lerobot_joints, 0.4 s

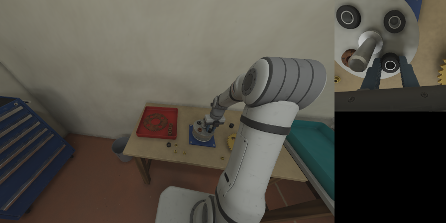R joints 4 22 116 0 41 -16, 519 -33 117, 1 0 -100, 21 -98 0, 28. Torso joints 465. Base. Head 10 42. Camera 6 165 703, 73 13 -67, 18 -98 0
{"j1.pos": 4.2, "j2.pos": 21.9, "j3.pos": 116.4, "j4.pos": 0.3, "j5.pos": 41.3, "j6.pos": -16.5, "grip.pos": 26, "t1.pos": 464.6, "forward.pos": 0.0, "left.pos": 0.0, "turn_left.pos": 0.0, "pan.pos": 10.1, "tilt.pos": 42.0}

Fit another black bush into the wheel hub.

{"j1.pos": 4.2, "j2.pos": 21.9, "j3.pos": 116.4, "j4.pos": 0.3, "j5.pos": 41.3, "j6.pos": -16.5, "grip.pos": 35, "t1.pos": 464.8, "forward.pos": 0.0, "left.pos": 0.0, "turn_left.pos": 0.0, "pan.pos": 10.0, "tilt.pos": 42.0}
